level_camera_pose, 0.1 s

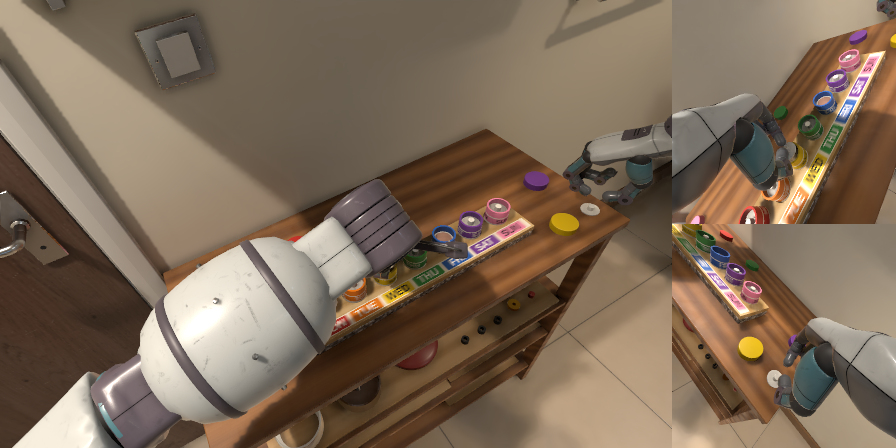R 448 576 563, 1 100 0, -78 1 62, 7, tips 24 39 134, 27 77 136, 9 55 93. L 18 535 414, -7 100 5, -7 5 -100, 0, tips 24 -44 133, 27 -69 136, 9 -54 83. Camera 609, -8 73 68, 99 11 0
R612644391501600500422501562007t500500500i500500500m500500500 L505634354493600505493505400000t500500500i500500500m500500500

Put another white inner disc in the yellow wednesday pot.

Rm500500499 L505635354t500497499i500503499
